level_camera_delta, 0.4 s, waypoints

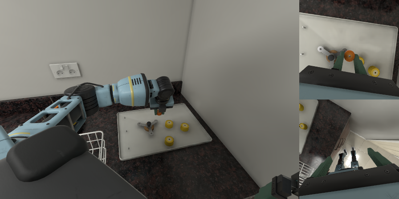R 236 268 55, 11 98 16, 82 0 -57, 110. L 53 462 559, -3 93 36, 99 -1 12, 29. Base. Head 35 34. Camera 554, 0 56 83, 100 0 0

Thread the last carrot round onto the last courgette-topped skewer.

R500500500499500500500 L402477481499502501471 B500500500 E500500
